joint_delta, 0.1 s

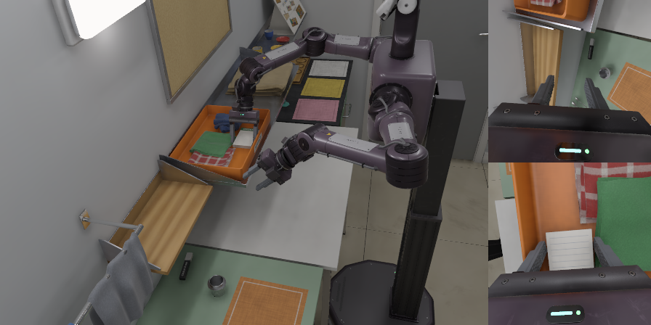R joints 98 5 -105 57 -63 27 58, 599 64 383, 0 37 -93, 100 1 0, 79. L joints 57 104 -63 138 -40 -30 31, 472 368 442, 76 9 -65, -64 -8 -76, 50. Torso joints 944. Base. Camera 117 1398 1324, 28 -75 -59, -95 -28 -8

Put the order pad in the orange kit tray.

R502498500497498503499510 L500500500500500500500500 B500500500
